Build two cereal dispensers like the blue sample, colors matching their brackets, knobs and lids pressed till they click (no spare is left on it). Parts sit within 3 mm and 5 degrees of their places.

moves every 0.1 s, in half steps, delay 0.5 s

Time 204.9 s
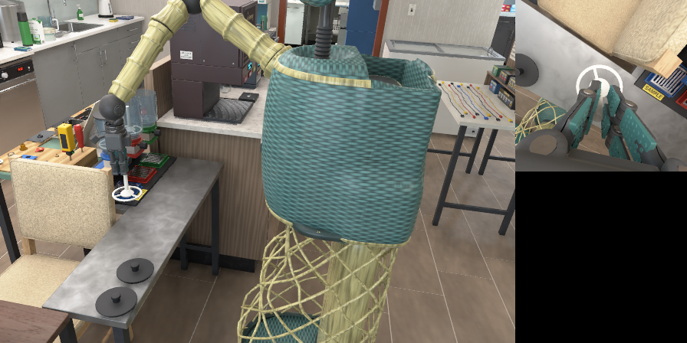C528 R383677583500600499492501600013e447538644

R510418594502508499500e580482558
R509418595502508499500e577486552
R504420595502506499500e572490548
R499424598502506499500e565496543
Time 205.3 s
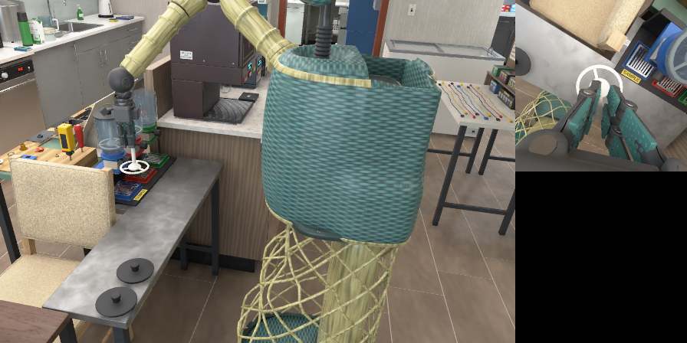C528 R387659603499600500496500600013e464530661

R494428600502508499500e557500536
R485432605502508499500e545504531
R478438609502506499500e531508525
R469450609502506499500e515512519
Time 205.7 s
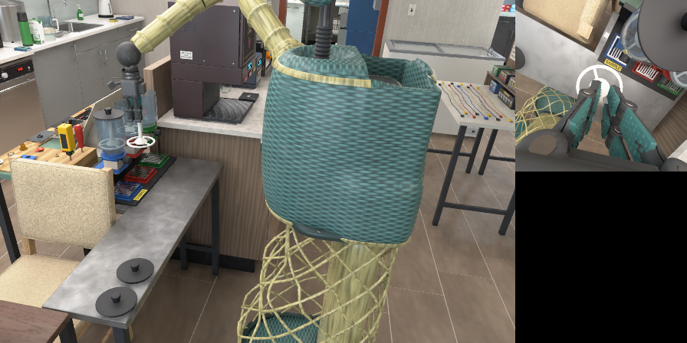C528 R389644620499600499501501600013e482526674

R461460611502508499500e502516512
R453472613502508499500e489520508
R449482614503508501500e478524505
R447490615503508501500e468526503
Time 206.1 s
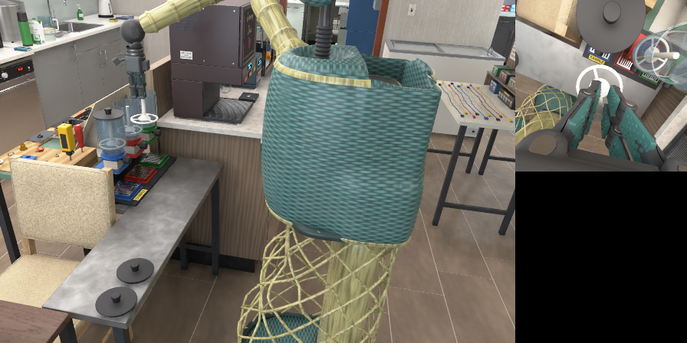C528 R388626644499600499507501600013e495527683

R449498614503506501500e462532501
R456506611503506501500e462534501
R464514604503506501500e466536504
R481518584
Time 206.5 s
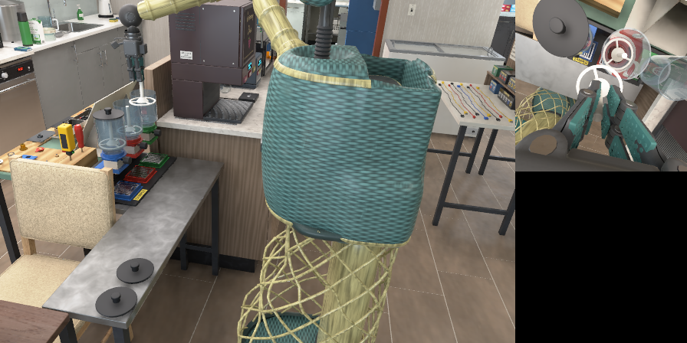C528 R381617668500600499511501599013e496531686

R497520563503504501500
R503512532
hold
R499496498
